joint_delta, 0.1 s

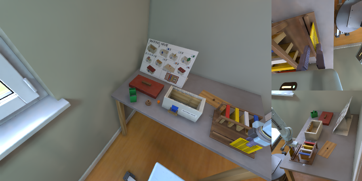R joints 26 25 12 120 -20 42 -109, 462 -124 79, -1 0 -100, -100 0 1, 19. Torso joints 415. Base. Camera 8 228 640, 59 38 -72, 54 -84 0

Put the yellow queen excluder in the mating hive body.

R505498504502505496496481 B500500500
